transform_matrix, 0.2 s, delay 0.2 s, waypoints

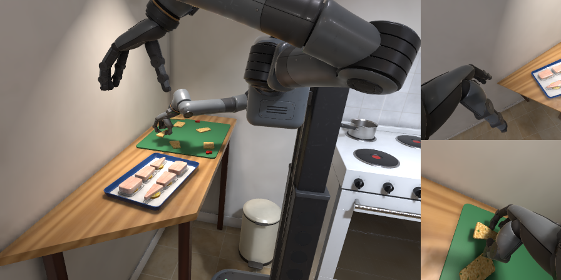R 523 -316 62, -1 1 -100, 90 -44 -1, 10, tips 17 27 108, 25 63 109, 6 44 66, -13 42 58. L 360 365 464, -1 0 -100, -100 0 1, 96, tips 17 13 122, 29 -106 123, 6 -107 125, -18 -107 121. Base. Camera 127 940 603, 12 -91 -40, -99 -15 5
right matrix: 0.435 0.900 -0.006 0.523 0.900 -0.435 0.008 -0.316 0.005 -0.009 -1.000 0.062; gripper: 0.010; thumb: 0.017 0.027 0.108; index: 0.025 0.063 0.109; middle: 0.006 0.044 0.066; ring: -0.013 0.042 0.058
left matrix: -0.001 -1.000 -0.008 0.360 -1.000 0.001 0.003 0.365 -0.003 0.008 -1.000 0.464; gripper: 0.096; thumb: 0.017 0.013 0.122; index: 0.029 -0.106 0.123; middle: 0.006 -0.107 0.125; ring: -0.018 -0.107 0.121
base: 0.000 0.000 0.000

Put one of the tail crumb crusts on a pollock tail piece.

right matrix: 0.419 0.908 -0.015 0.488 0.908 -0.419 0.006 -0.152 -0.001 -0.016 -1.000 0.061; gripper: 0.000; thumb: 0.018 0.031 0.106; index: 0.026 0.059 0.107; middle: 0.006 0.044 0.067; ring: -0.013 0.042 0.059
left matrix: 0.001 -1.000 0.000 0.361 -1.000 -0.001 0.001 0.365 -0.001 0.000 -1.000 0.464
